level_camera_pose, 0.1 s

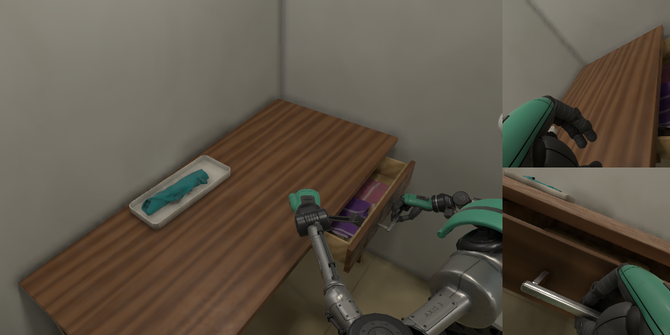R 471 1027 976, -52 86 -3, -72 -41 56, 0, tips 16 43 122, 21 51 123, 5 42 120, -10 43 56, -22 42 51. L 127 770 753, 0 94 35, -3 35 -94, 22, tips 15 -28 124, 24 -65 125, 6 -66 125, -10 -40 66, -21 -39 59. Base. Camera 1708, -2 62 78, 100 4 0
R618757494448586497428459556000t500500500i500500500m500500500r500500500l500500500 L532693438500594535497535406022t500500500i500500500m500500500r500500500l500500500 B500500500

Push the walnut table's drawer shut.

R613758498448586496428459557000t504532481i499486493m499494495r500499500l501499501 L532693439500594535497535406023t500501500i500499500l501500499
